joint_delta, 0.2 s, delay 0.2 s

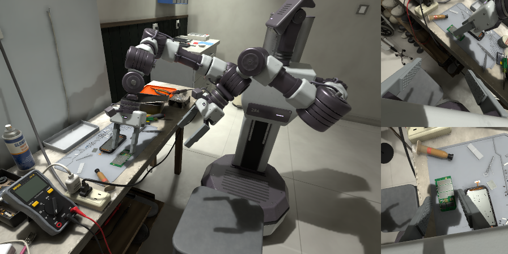R joints -36 115 36 101 -58 7 -62, 547 -457 35, 45 3 -89, 7 -100 0, 57. L joints 98 -13 -64 87 -84 -20 -52, 472 -263 112, 34 -54 -77, -85 -53 0, 104. Torso joints 379. Camera 1000 -83 484, -81 -25 -53, -33 94 7

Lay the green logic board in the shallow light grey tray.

R490495497507512482510500
